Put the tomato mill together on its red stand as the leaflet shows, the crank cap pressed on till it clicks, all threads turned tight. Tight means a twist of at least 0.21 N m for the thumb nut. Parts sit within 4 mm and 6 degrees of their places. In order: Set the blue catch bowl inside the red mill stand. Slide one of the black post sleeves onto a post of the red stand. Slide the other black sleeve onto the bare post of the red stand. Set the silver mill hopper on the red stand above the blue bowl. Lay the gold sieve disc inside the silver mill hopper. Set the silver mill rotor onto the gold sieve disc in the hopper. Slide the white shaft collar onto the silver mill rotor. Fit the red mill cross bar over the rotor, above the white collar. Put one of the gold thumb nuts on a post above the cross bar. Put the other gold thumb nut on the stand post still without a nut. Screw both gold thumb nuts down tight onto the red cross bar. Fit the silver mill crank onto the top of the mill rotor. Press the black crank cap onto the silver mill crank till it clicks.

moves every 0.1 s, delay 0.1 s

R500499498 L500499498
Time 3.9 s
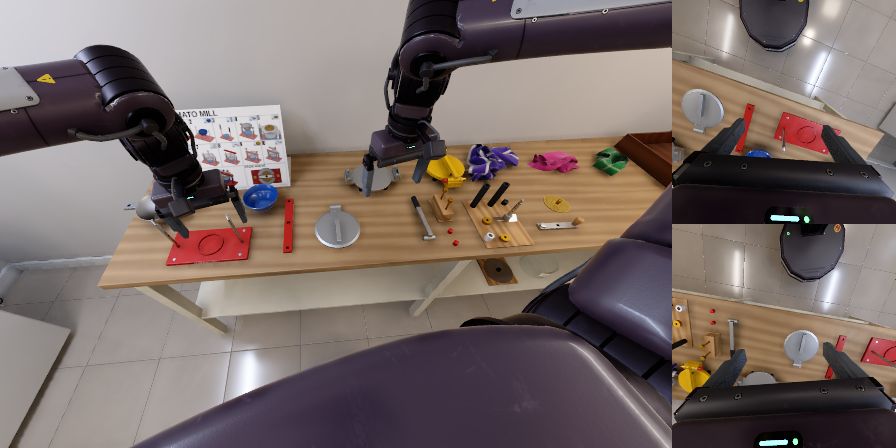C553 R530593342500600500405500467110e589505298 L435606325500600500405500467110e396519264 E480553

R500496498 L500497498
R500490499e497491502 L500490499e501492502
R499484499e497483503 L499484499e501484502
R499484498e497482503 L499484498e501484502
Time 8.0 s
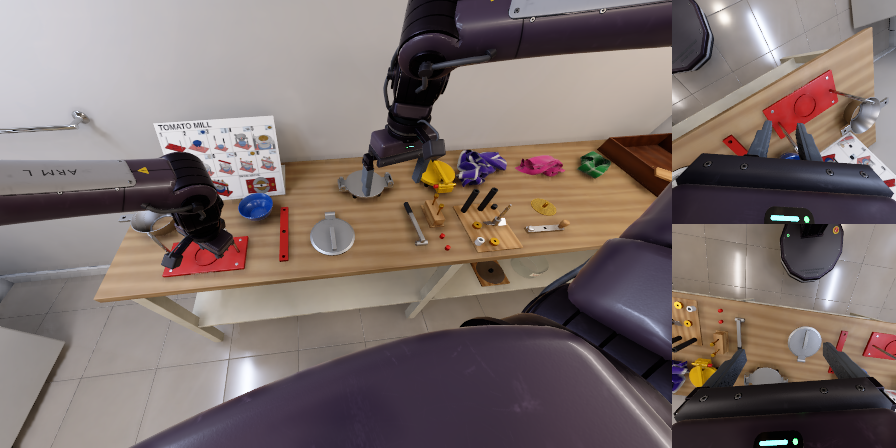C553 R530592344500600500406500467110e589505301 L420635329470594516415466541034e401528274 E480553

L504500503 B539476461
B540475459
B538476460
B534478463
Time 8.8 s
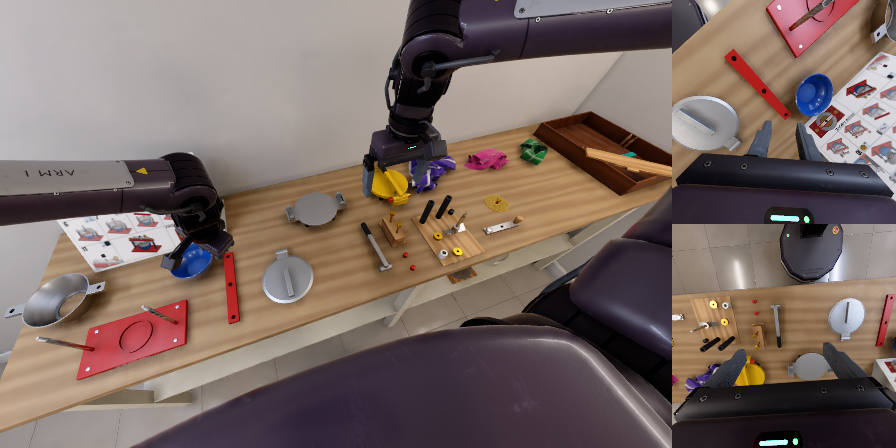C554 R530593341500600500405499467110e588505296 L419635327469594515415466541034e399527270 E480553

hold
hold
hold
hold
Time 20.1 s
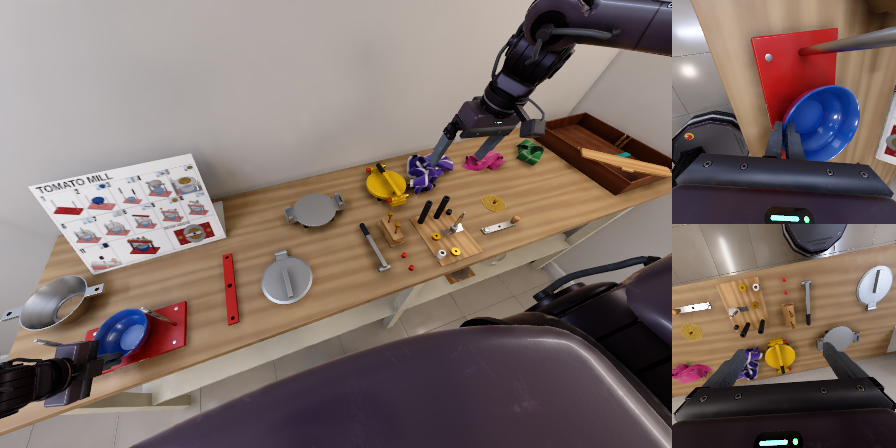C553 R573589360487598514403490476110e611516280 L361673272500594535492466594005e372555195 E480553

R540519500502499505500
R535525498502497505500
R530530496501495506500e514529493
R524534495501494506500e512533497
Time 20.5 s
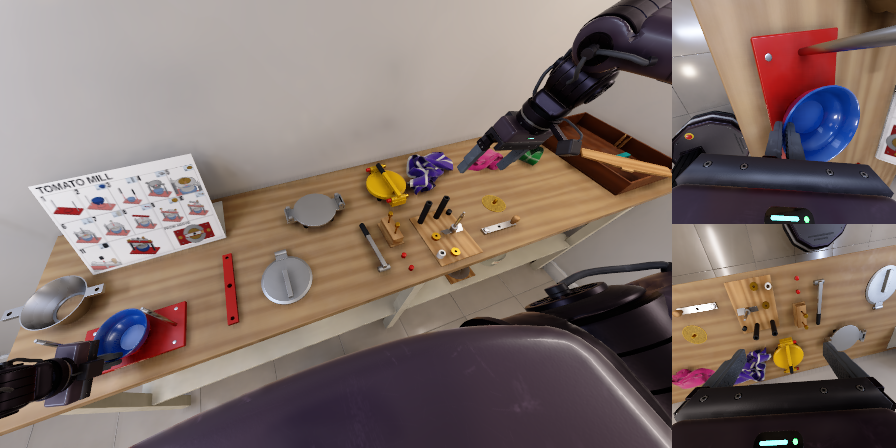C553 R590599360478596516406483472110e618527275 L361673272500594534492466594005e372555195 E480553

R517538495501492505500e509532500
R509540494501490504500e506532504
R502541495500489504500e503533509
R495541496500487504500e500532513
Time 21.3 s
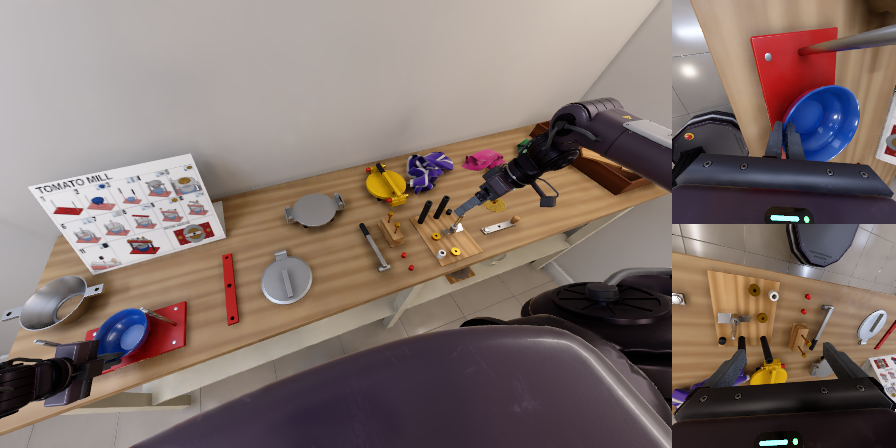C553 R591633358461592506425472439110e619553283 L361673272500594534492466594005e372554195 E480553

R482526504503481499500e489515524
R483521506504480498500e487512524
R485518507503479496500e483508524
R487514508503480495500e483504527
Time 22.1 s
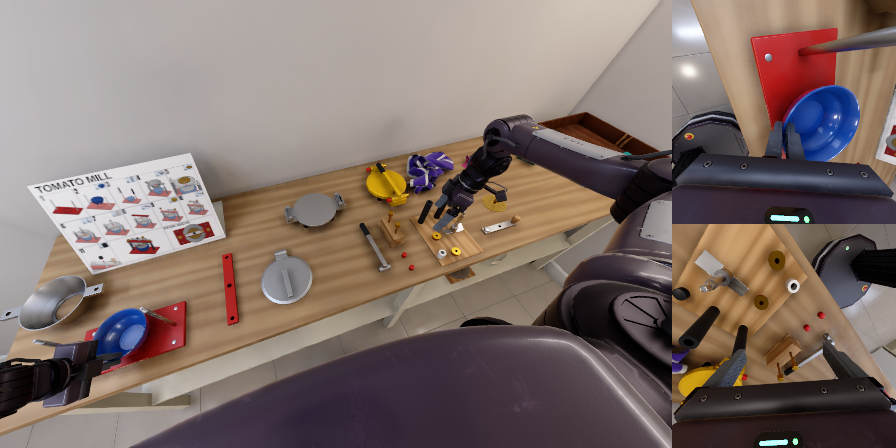C553 R578648366472596493471485406110e606557303 L361672272500594534492466594005e372555194 E480553

R493493519504486493500e478489523
R496490519504487492500e478489519
R499488518504489492500e480488517
R501486517504490492500e481489514
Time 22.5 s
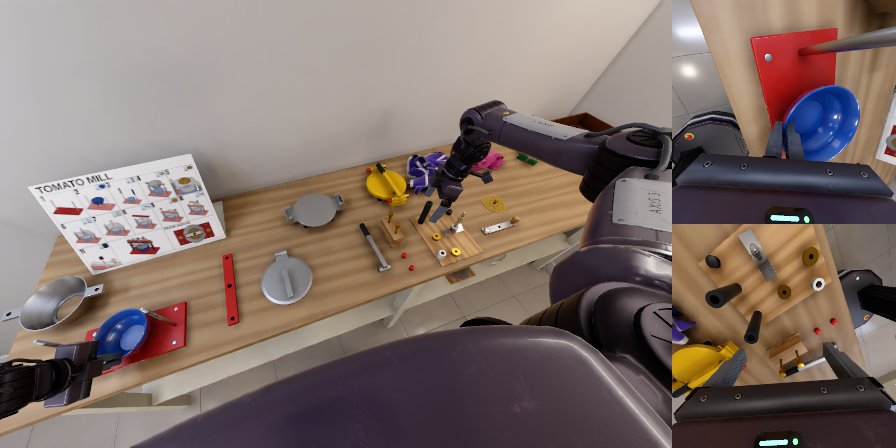C553 R575645375485599493490492401110e598551311 L361672272500594535492466594005e372554194 E480553

R502485516504491493500e483488512
R503486514504493494500
R503487512503494495500
R503489510502495495500
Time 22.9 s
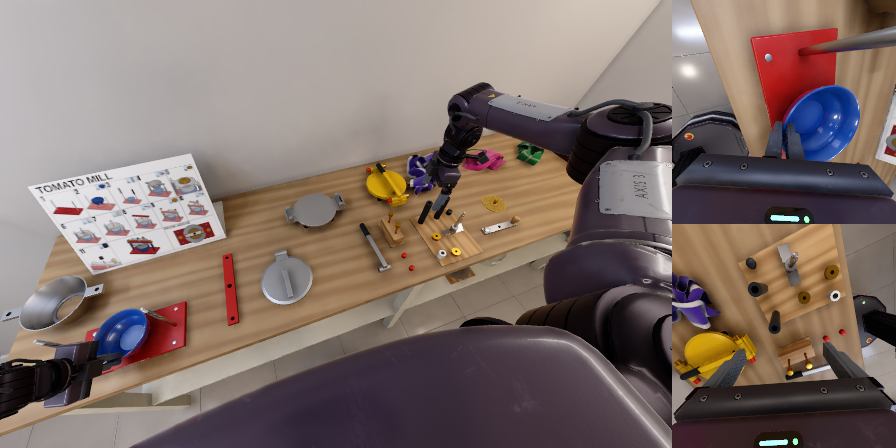C553 R576639383495600498503498400110e593547315 L362673272500594535492466594005e372554194 E480553

R503492507502497496500
R502494504e493495504
R501497500501499499500e494495503
hold
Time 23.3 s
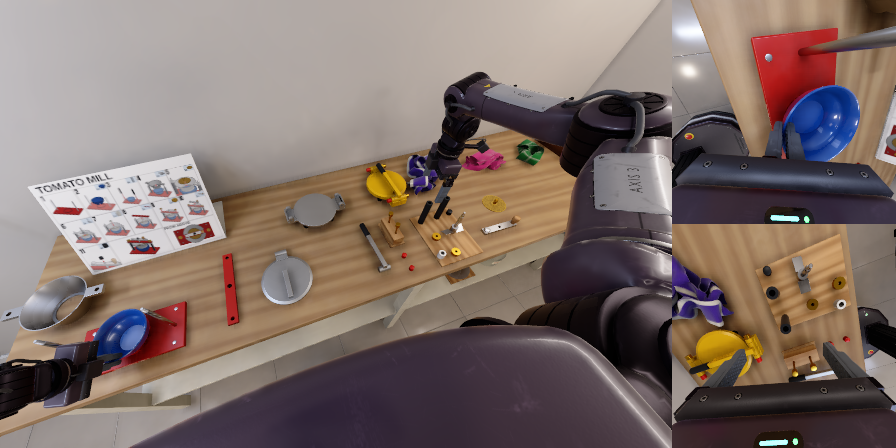C553 R577636386500600500507500400110e591545316 L361673272500594534492466594005e372555194 E480553

R501499499500500500500
R501499499
hold
hold
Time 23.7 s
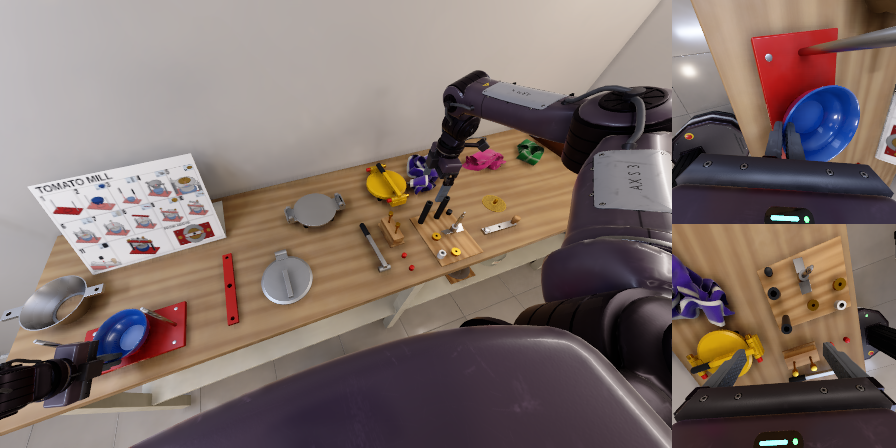C553 R577636386500600500507500400110e590545316 L361672272500594534492466594005e372554194 E480553

hold
R501499497
hold
hold
R501499499500500500460 L501499499500500500510
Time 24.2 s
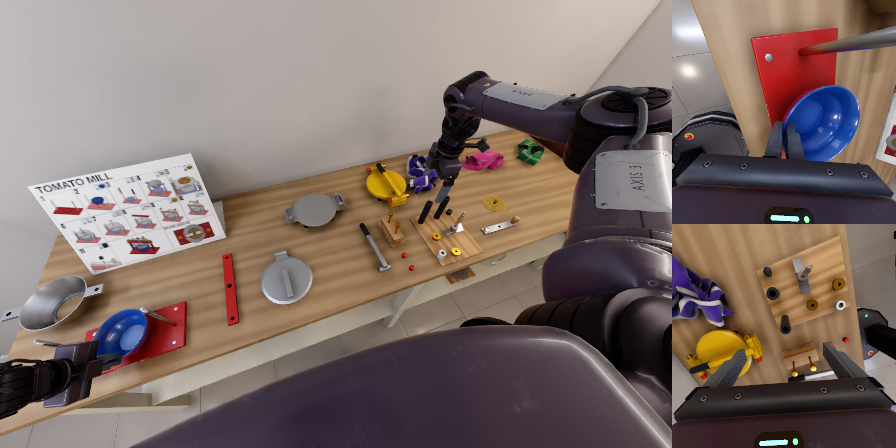C553 R577636385500600500507500400110e591545316 L361672272500594534492466594005e372554194 E480553

R501499499500500500460
R500500498500500500460
hold
L500500499
R501499499500500500460
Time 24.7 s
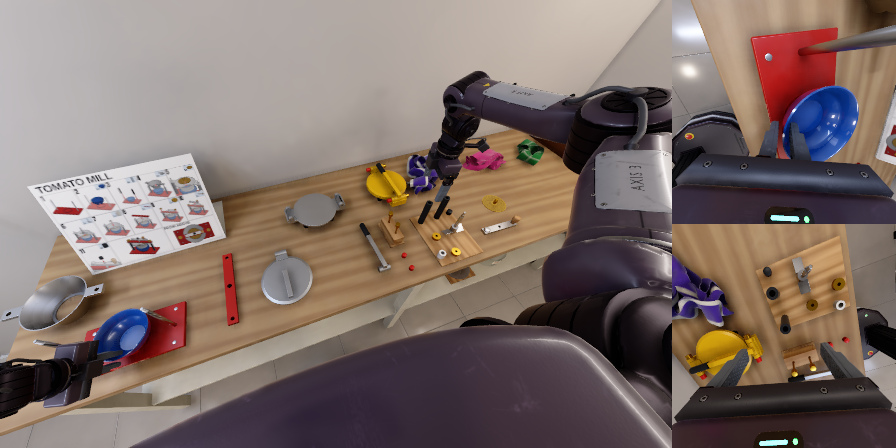C553 R577636385500600500507500400089e591545316 L361673272500594534492466594015e372554194 E480553

R501499499500500500460
R500499499500500500462
hold
hold
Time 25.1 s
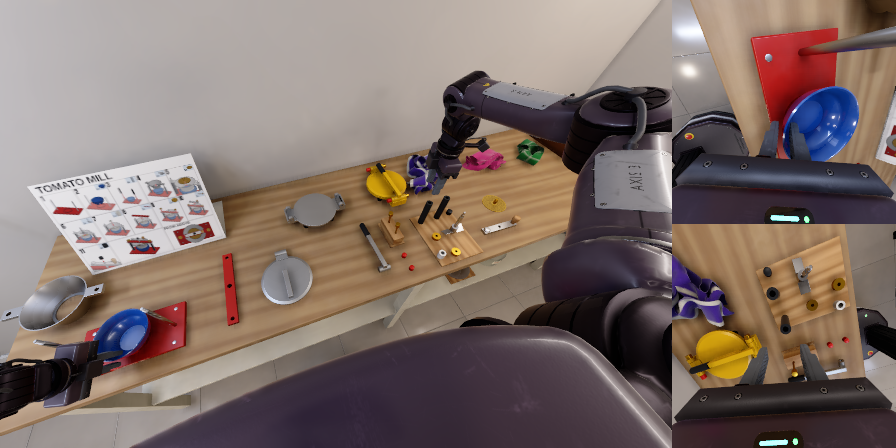C553 R577636385500600500507499400036e591545316 L361673272500594534492466594015e372554194 E480553

hold
R503505499 L501492497
R506513499 L501482493
R510521500 L501473492500502500500
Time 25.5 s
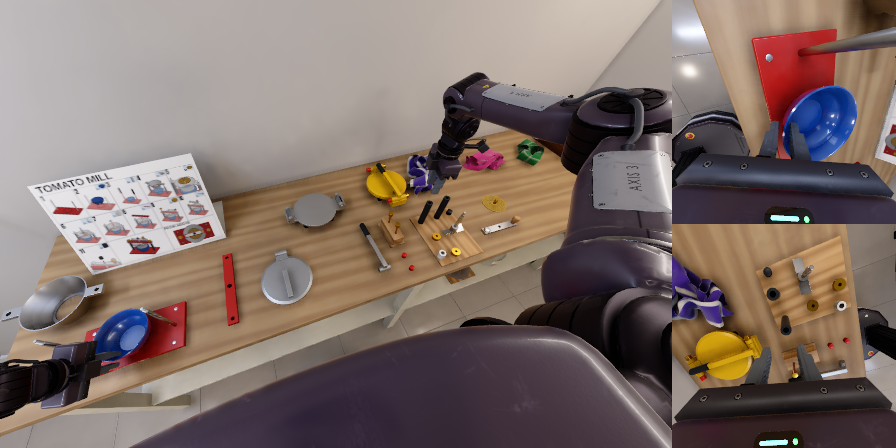C553 R578639385500600499507499400036e591546316 L362669270500594534492466594015e374554190 E480553

R512526501501500501500 L500468494499504500500
R511525501 L500475506497510501500
R508519501 L499489523495517501500
R504511501 L497496535494522501500
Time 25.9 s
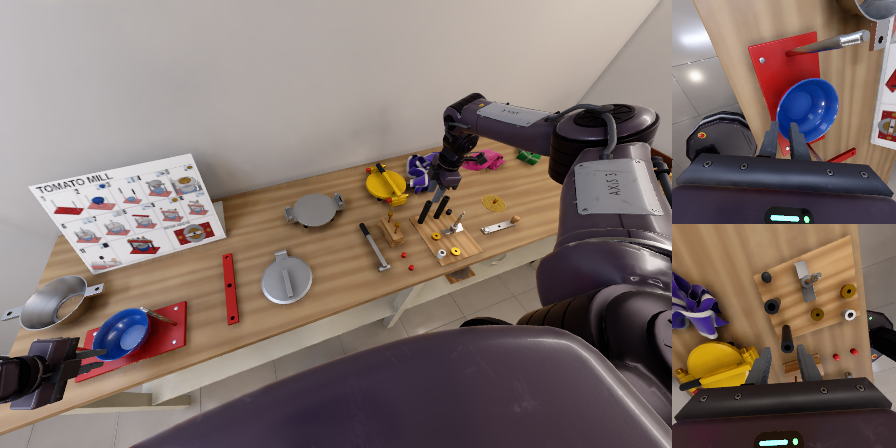C553 R582649387500600500507500400036e588552318 L361659274504595530507469595015e373554192 E480553

L496495540494523501500
L496491537494523502500
L498489530494523503500
L498487528495522503500
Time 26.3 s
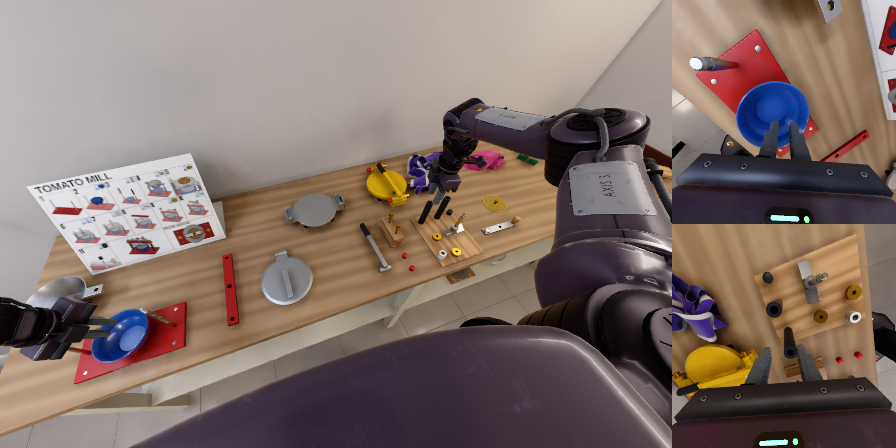C553 R583651386500600500507500400036e589552316 L360656289510598518541479589015e370553212 E480553

L497485530495522503500
L497484532495523504500
L496484533496523505500
L495484533496523505500
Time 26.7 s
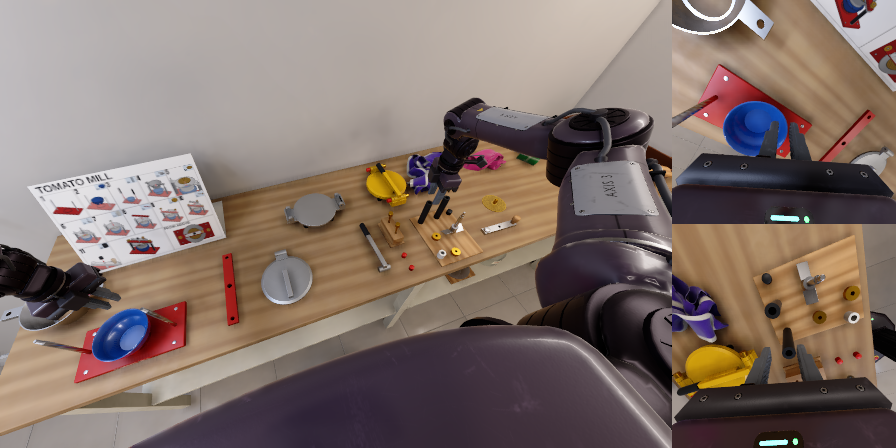C553 R583650386500600500507500400036e589552317 L358650304509599508570488570015e371550233 E480553

L495483534497522505500
L496483532497521505500
L496484529498520505500
L497487523499516504500
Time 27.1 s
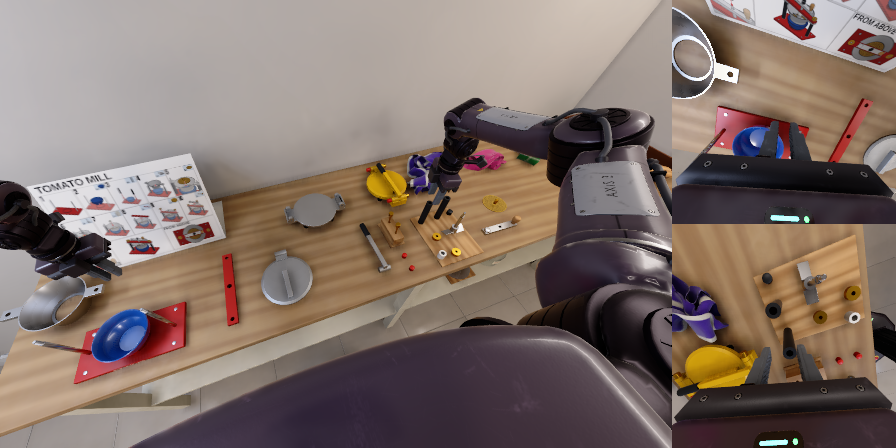C553 R583650386500600500507500400036e589552316 L356643319504600501590496544015e379547252 E480553

L498491516499511503500
L498495508499507502500
L499498501
hold
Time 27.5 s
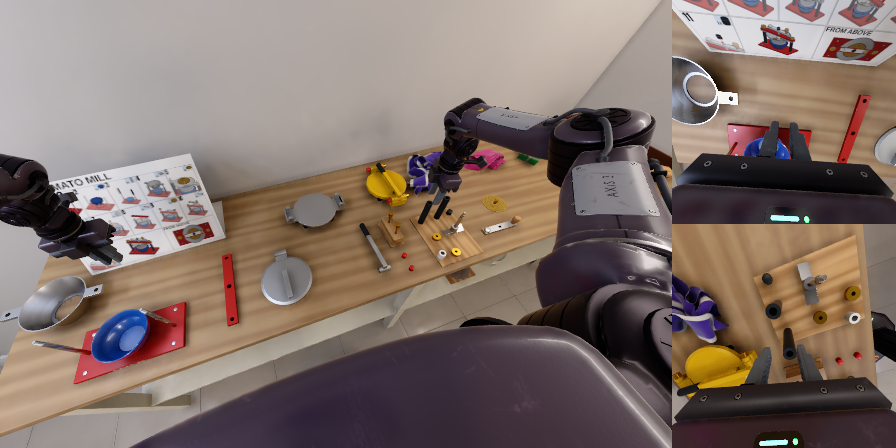C553 R583650386500600500507500400036e589552316 L355640324501600499594500533015e383546258 E480553

hold
hold
hold
hold
L500500496
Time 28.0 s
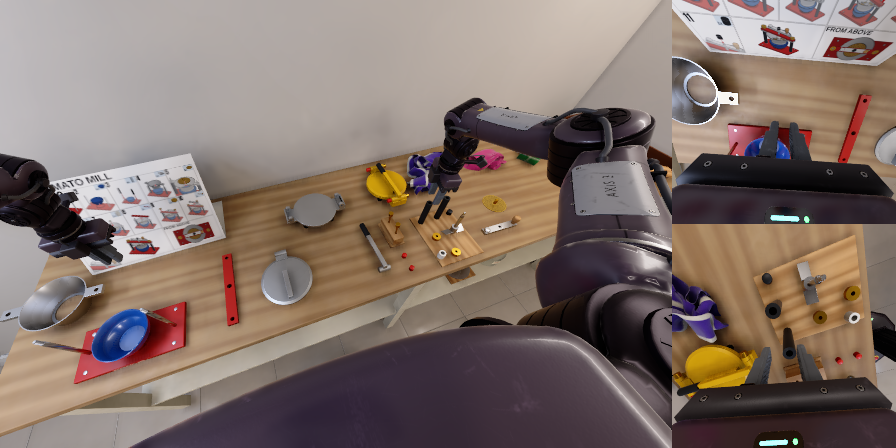C553 R583650386500600500507500400036e589552316 L355641324500600499594500533015e383546258 E480553

hold
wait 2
L501500498
hold
R499499498500495500500
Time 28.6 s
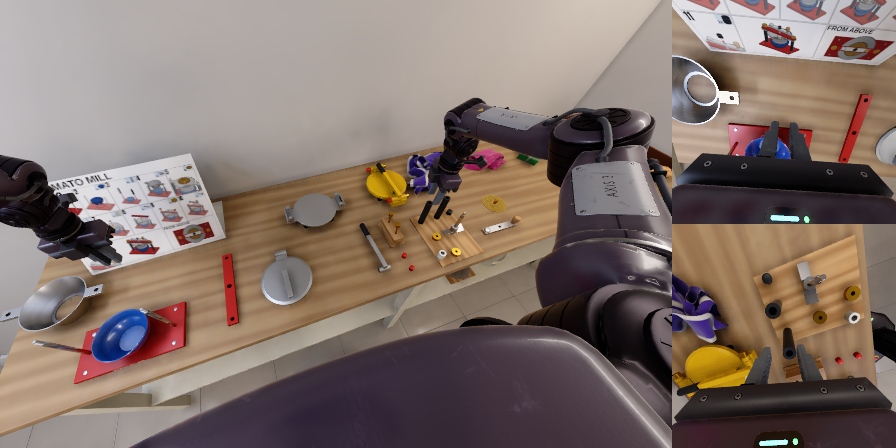C553 R583650386500600500507500400036e589552316 L355641323500600499594500533015e383546258 E480553

R498499497500489500500
R497499495500483500500
R496498494500478500500
R496498495500477500500
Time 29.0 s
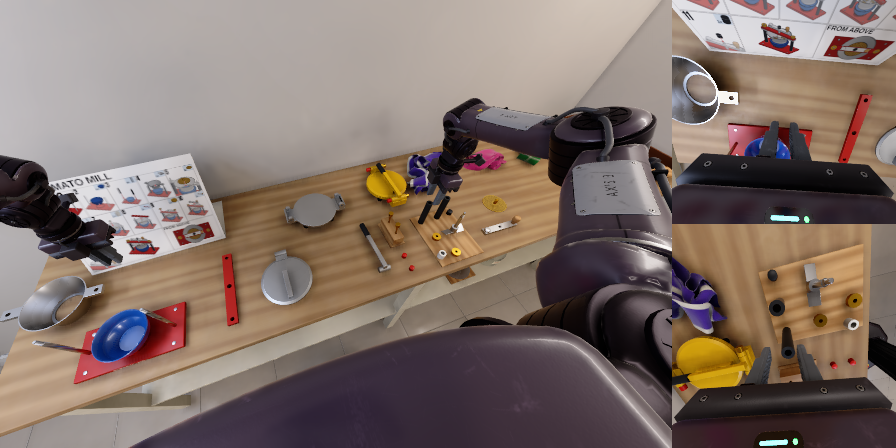C553 R582650385500600500527500404036e590550316 L355641323500600499594500533015e383546258 E480553

R497499496500478500500
R497499496500483500500
R497499497500489500500
R500499497500494500500
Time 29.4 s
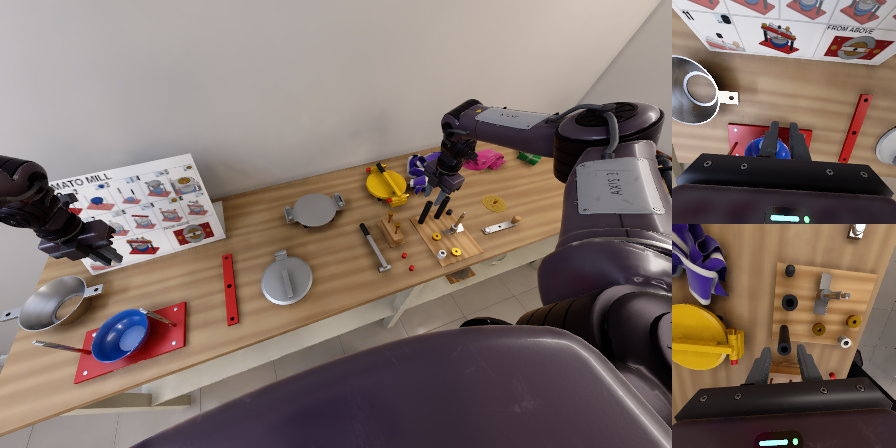C553 R580650384500600500553500415036e590549316 L355641323500600499594500533015e383546258 E480553

hold
R500499498
hold
hold
hold
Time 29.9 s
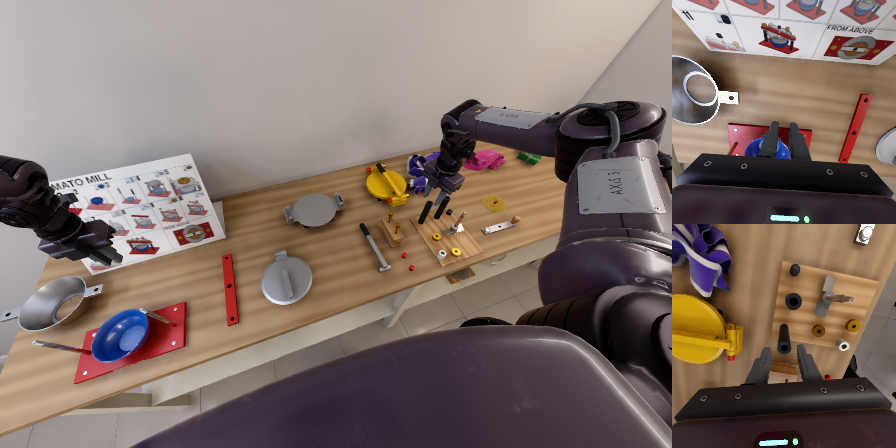C553 R580650384500600499556500417036e590549316 L355641323500600499594500533015e383546258 E480553

hold
hold
R500498498
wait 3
R499507498
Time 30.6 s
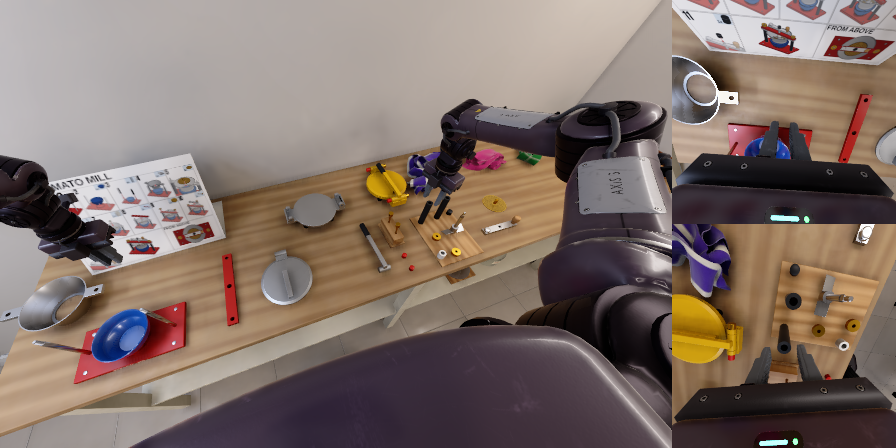C553 R580650384500600499556500417036e590549316 L355641323500600499594500533015e383546258 E480553

R499515498501500499500
R500520498
R500521498
R500518498
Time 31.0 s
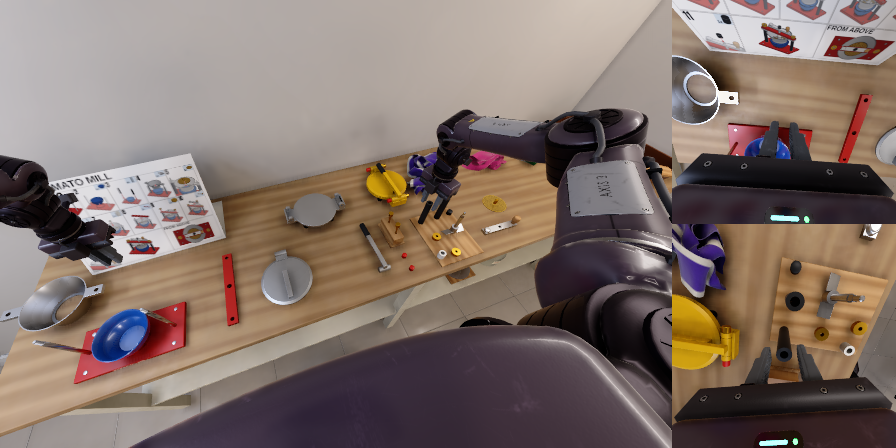C553 R580659384501600500556500417036e588553317 L355641323500600499594500533015e383546258 E480553

R500512498
R500505498
hold
R500499498
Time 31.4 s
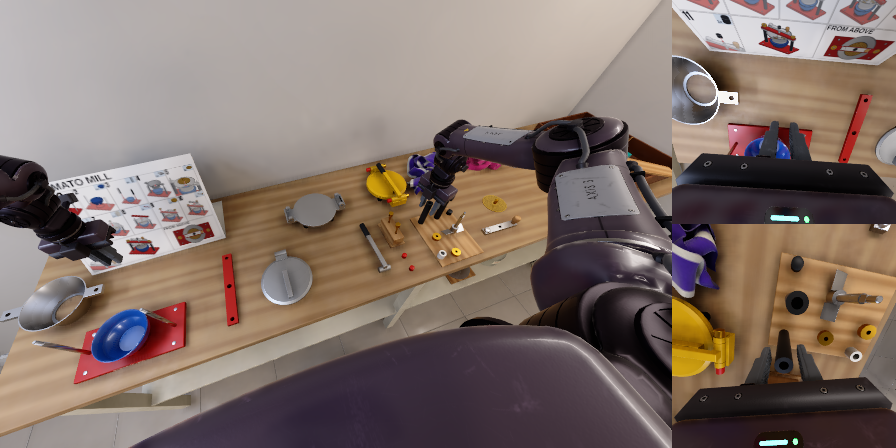C553 R580662384500600500556500417036e587555317 L355641323500600499594500533015e383546258 E480553

hold
R500499499500500500464
hold
hold
hold
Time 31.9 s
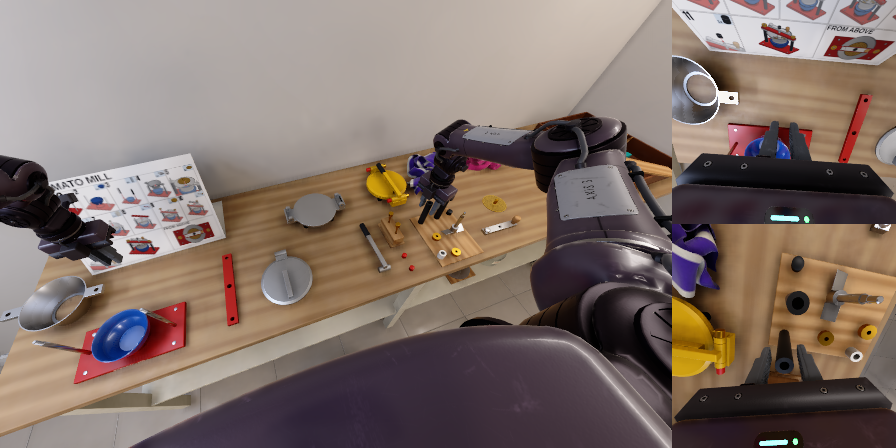C553 R580662384500600500556500417026e587555317 L355641323500600499594500533015e383546258 E480553

hold
hold
R500497498
R500488498
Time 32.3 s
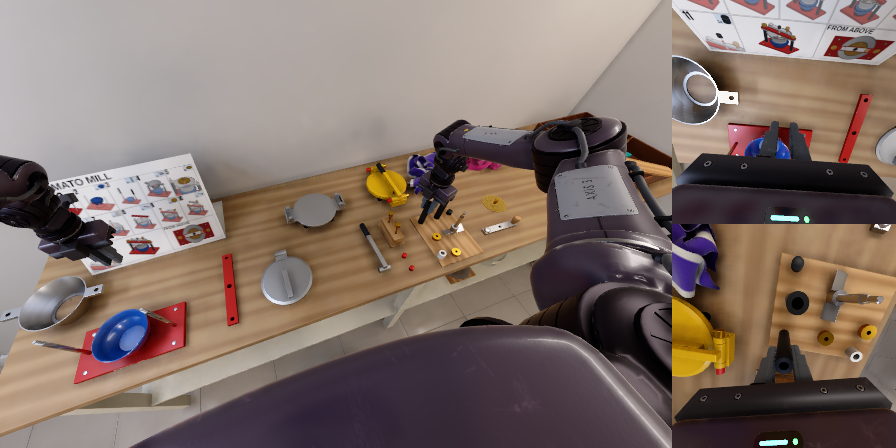C553 R580662384500600500556500417020e587555317 L355641323500600499594500533015e383546258 E480553

R499476498
R493465496500499500500
R485459492500497500500
R477457489500495500500
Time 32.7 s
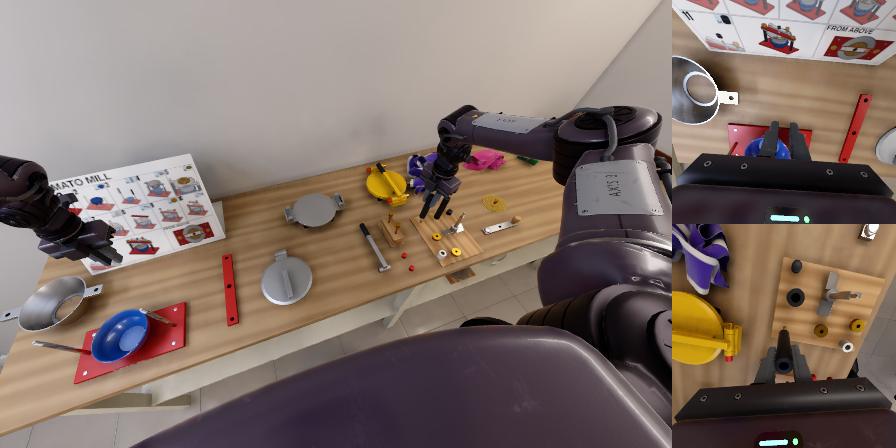C553 R577649383500600501558500419020e592548314 L355641323500600499594500533015e382546258 E480553

R471458487499495500500
R465461486499494500500
R460467484500493500500
R456476483500491500500
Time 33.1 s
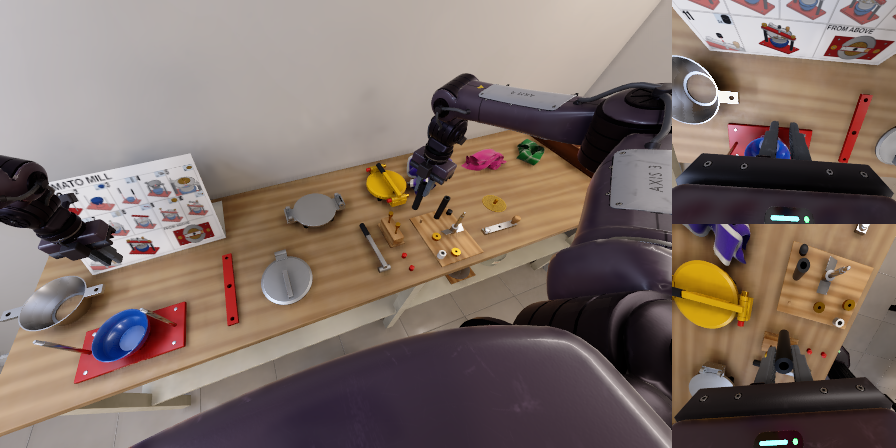C553 R562632377500600501565500424020e594541313 L355641323501600499594500533015e383546258 E480553

R453484481499490500500
R451491480500489500500
R450497480500489500500e478494512
R450500480500490500500e473490513
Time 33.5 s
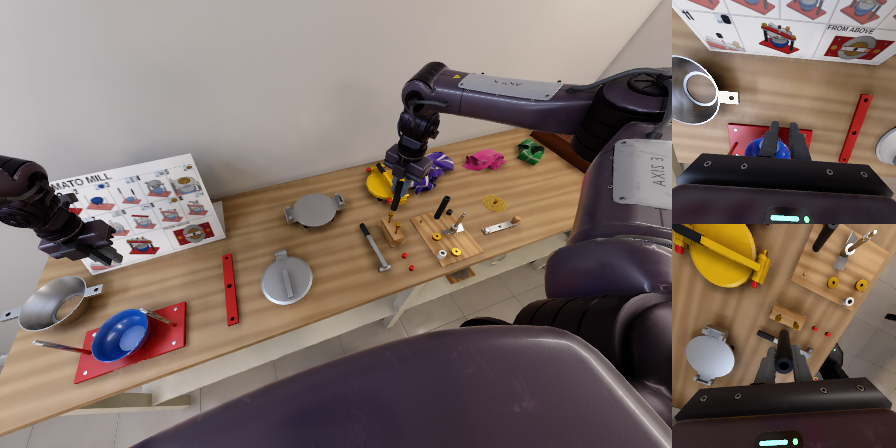C553 R541628370501600500577500436020e588539316 L355641323500600499594500533015e383546258 E480553

R449499480500490501500e470490513
R450499480500490501500e470493512
R451501480500490500500e468497512
R451503480500490500500e465500512
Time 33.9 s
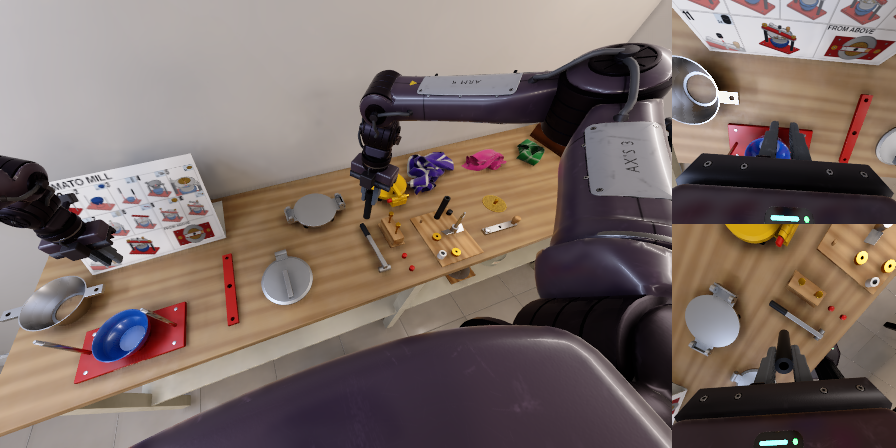C553 R518628362501600501586500449020e576535321 L355641323501600499594500533015e383546258 E480553

R452505481500490500500e462501511
R455506483500491501500
R460507485500492501500
R471506488500494501500
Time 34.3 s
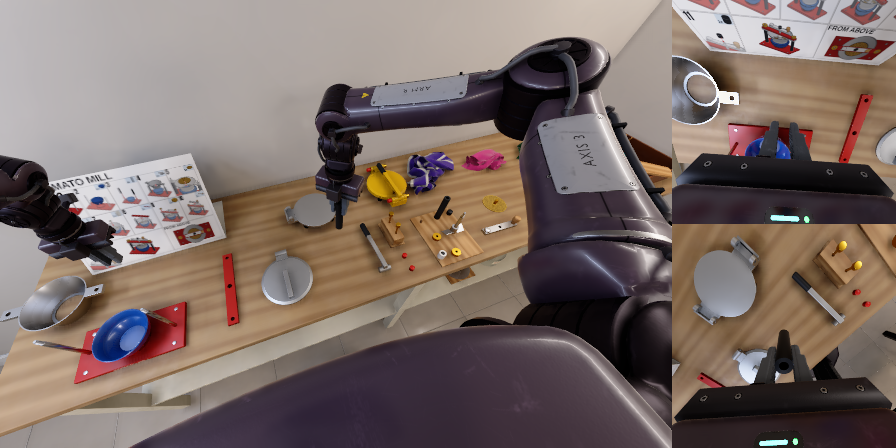C553 R498631355500600501592500461020e562536325 L355641323501600499594500533015e383546258 E480553

R482504491500496500500
R493502495500498500500
hold
hold
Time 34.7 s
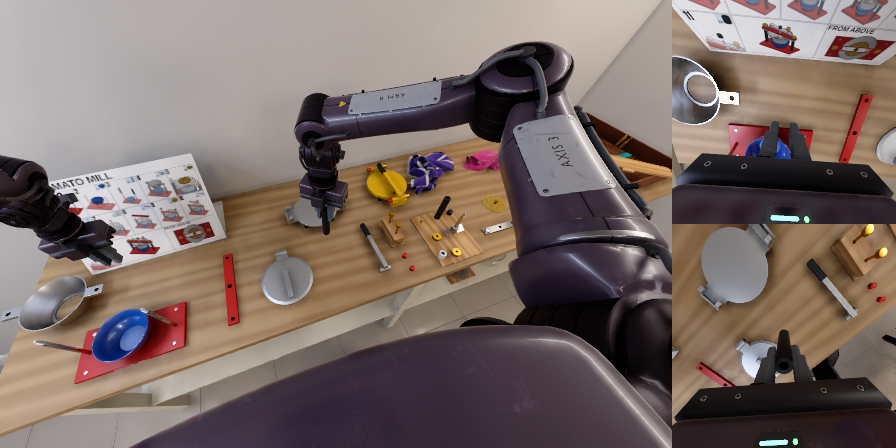C553 R493632352500600501594500465020e558537325 L355641323501600500594500533015e383546258 E480553

hold
hold
R502499500
hold
R503499500
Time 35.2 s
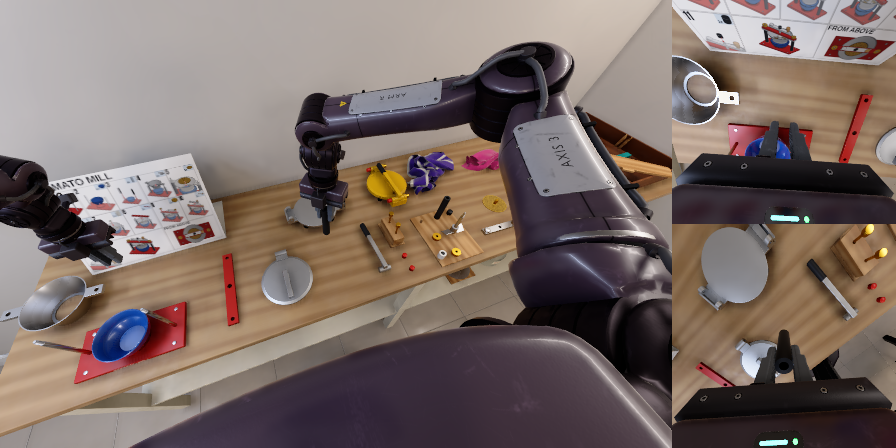C553 R493632353500600501594500465020e558537325 L355641323501600500594500533015e383546258 E480553

hold
hold
hold
B501501502
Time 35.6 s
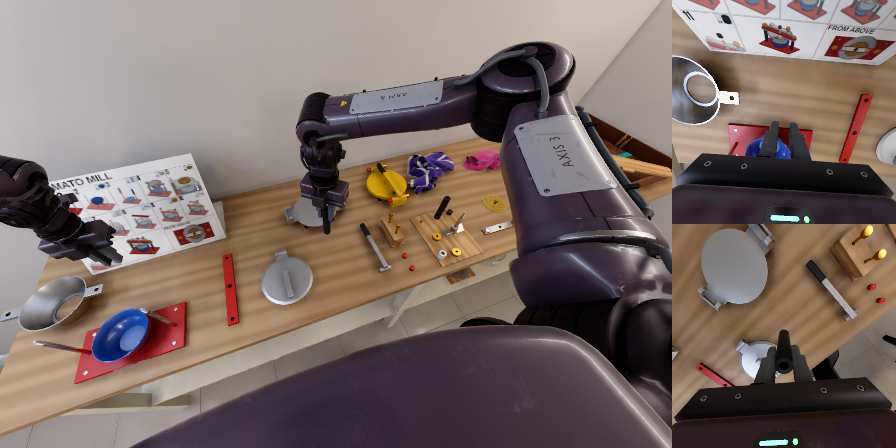C553 R493632353500600501594500465020e558537325 L355641323501600500594500533015e383546258 E480553

B503504510
B506510522
B510515534
B513520545
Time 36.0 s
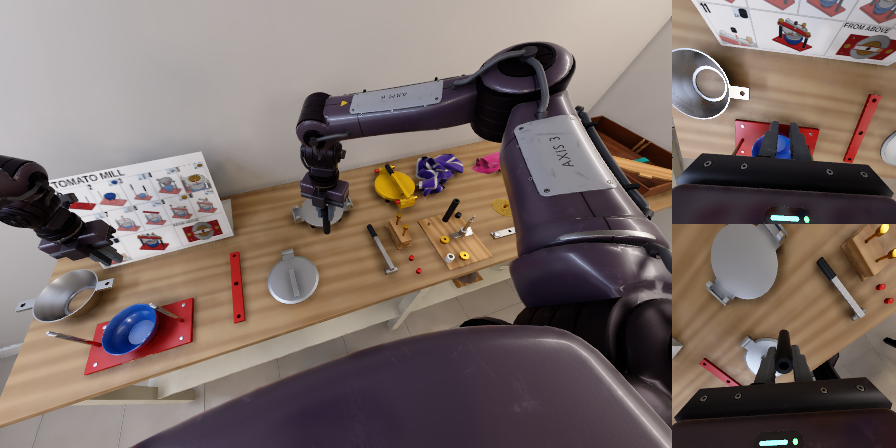C553 R493632353500600501594501465020e556537326 L355640324500600499594500533015e381546258 E480553

B515525555
B517528563
B519531569
B520533573
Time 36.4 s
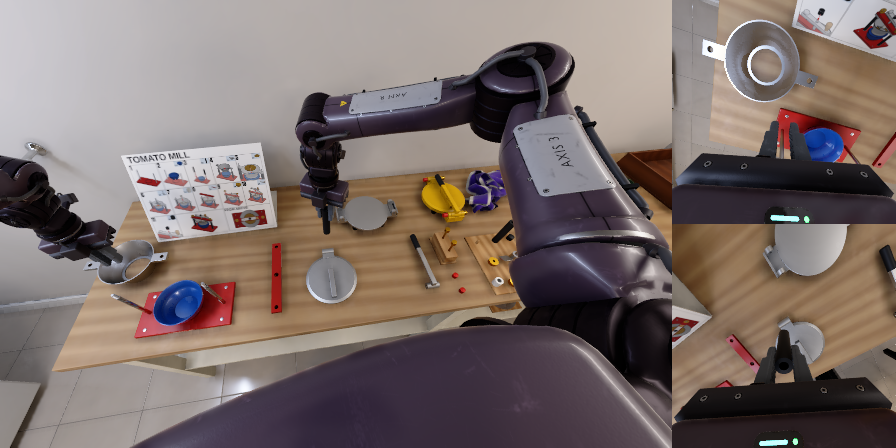C554 R493632353500600500594500465020e558537325 L355641323500600499594500533015e383546257 E480553

B520534575
B520533576
B520533574
B519532570
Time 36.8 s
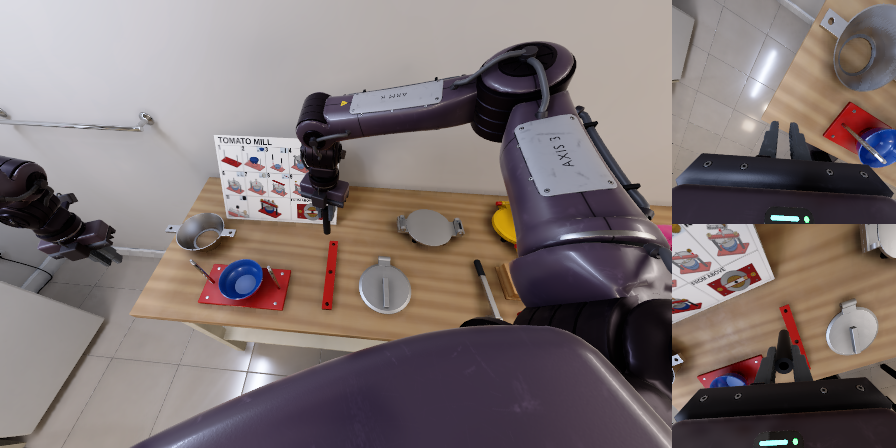C554 R493632352500600500594500465020e558537325 L355641323501600499594500533015e383546257 E480553

B517529565
B515525557
B514521548
B511517538
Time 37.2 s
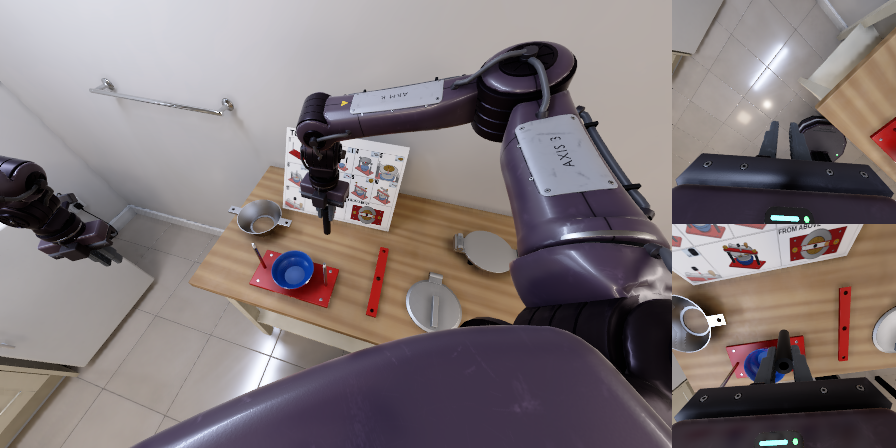C553 R494632353501600501594500465020e560537325 L356641323501600500594499533015e384546257 E480553

B508511527
B504506514
hold
hold
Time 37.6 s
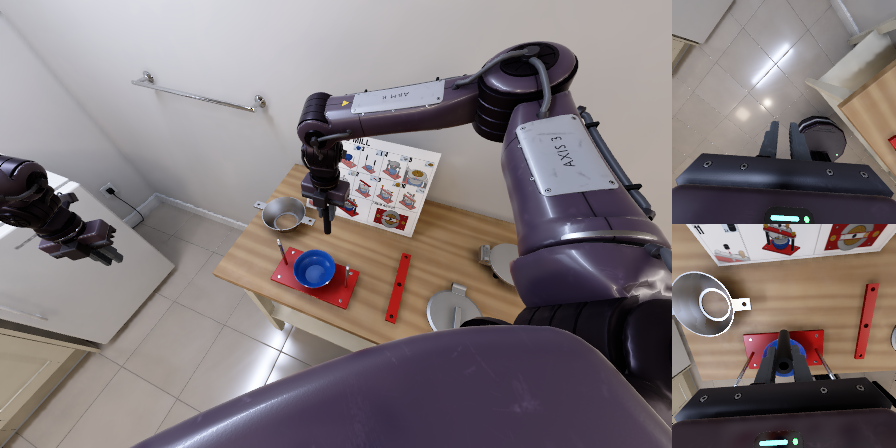C553 R494632353501600501594500465020e560537325 L356641323501600500594499533015e384546257 E480553

hold
hold
hold
R490496496 L500500499
